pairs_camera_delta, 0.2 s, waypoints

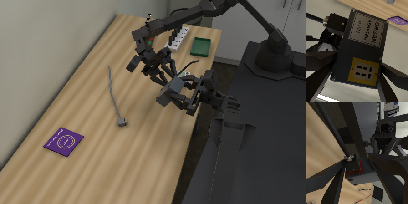R 64 -67 1186, 58 81 -10, 45 -42 -79, 46. L 60 -48 1124, -93 -30 23, -38 71 -59, 60. Camera 929, 0 -73 -69

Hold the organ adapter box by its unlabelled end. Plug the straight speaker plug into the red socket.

R: position x=-6 y=-9 z=+2 rotation rx=+0.0 ry=+0.1 rz=+0.1 grip=-1 | L: position x=-1 y=+1 z=+0 rotation rx=-0.4 ry=+0.8 rz=-0.2 grip=-10
